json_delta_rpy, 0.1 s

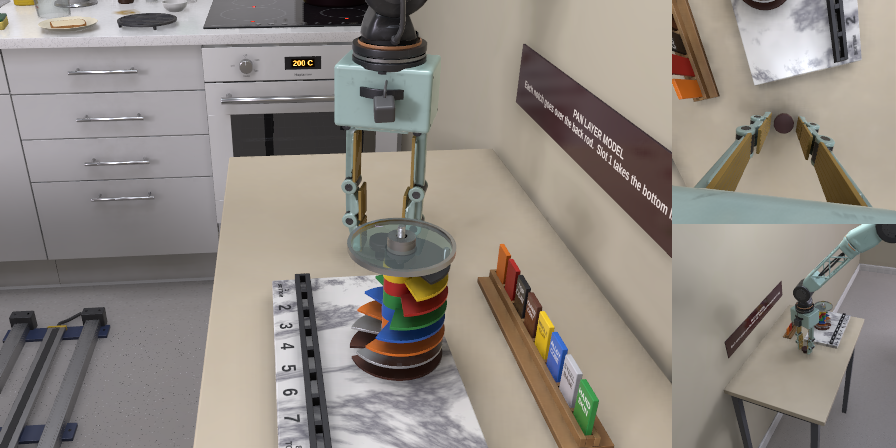R 874 48 917, 0 0 -100, -96 30 0, 51. Base. Camera 779 -788 1377, 3 88 -47, 100 -4 0

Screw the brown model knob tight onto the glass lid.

{"arm": {"position": {"x": -0.3, "y": -0.1, "z": -0.4}, "grip": 0.14}}
